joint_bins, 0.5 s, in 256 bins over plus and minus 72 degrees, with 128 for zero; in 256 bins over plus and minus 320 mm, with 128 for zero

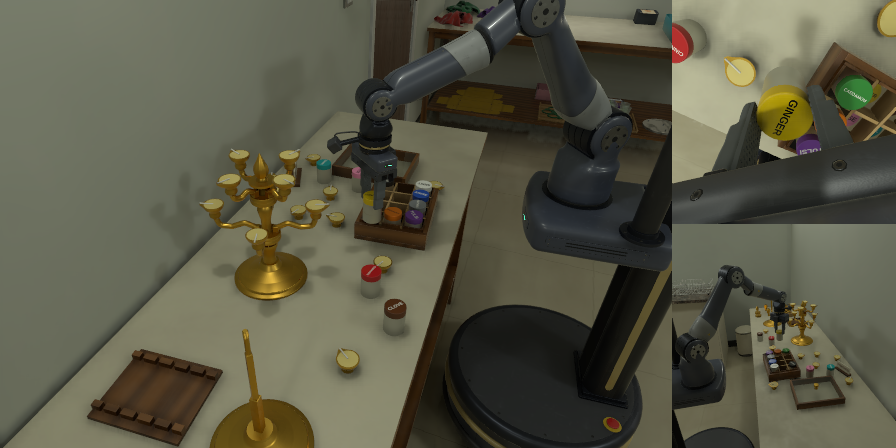R joints -32 46 66 0 68 -13, 520 285 158, 0 0 -100, 70 -71 0, 41. Torso joints 507. Base. Camera 321 1194 729, 24 -79 -57, -96 -30 0

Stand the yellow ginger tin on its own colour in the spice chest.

150 120 144 128 120 106 77 128 128 128 128
